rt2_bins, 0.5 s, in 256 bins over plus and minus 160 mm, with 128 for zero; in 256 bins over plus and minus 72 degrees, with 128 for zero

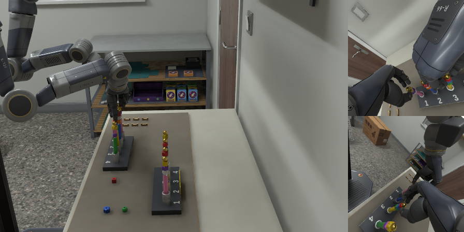R 412 -27 939, 0 0 -100, -25 97 0, 17, tips 15 31 124, 23 63 125, 6 63 125, -10 40 66, -21 39 59. L 412 83 940, 0 -1 -100, -97 -25 1, 18, tips 15 -31 125, 24 -63 126, 6 -64 126, -10 -41 66, -21 -39 59. Base. Camera 631 -1270 1462, -1 92 -39, 100 0 -3

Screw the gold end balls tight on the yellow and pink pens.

0 128 127 128 128 128 165 209 128 128 128 128 128 128 128 128 128 128 128 128 128 128 128 129 128 129 129 127 165 207 128 128 128 128 128 128 128 128 128 128 128 128 128 128 128 128 128 128
